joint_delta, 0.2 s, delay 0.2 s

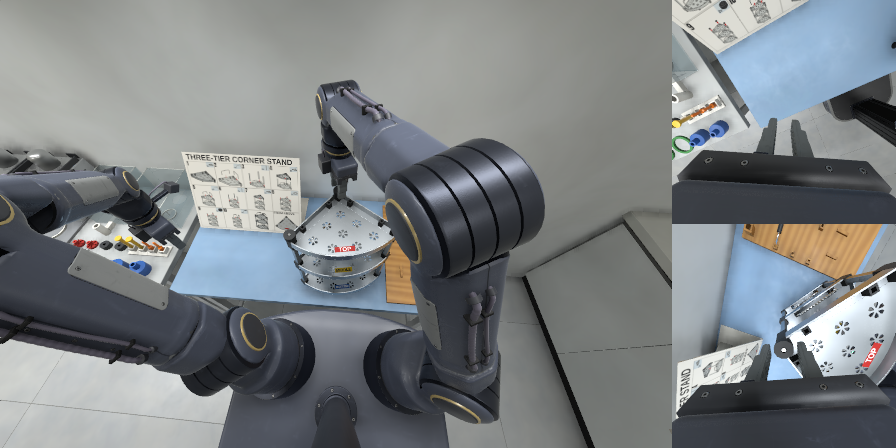R joints -65 45 -46 78 12 77 86, 447 33 343, 0 0 -100, -90 -43 0, 37. L joints 30 8 -12 107 -17 53 -64, 309 476 231, 0 0 -100, -50 -86 0, 20. Torso joints 524. Base. Camera 43 8 785, 55 4 -84, 8 -100 0

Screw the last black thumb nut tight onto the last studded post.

R542461505456465557409500 L500500500500500500501500 B500500500
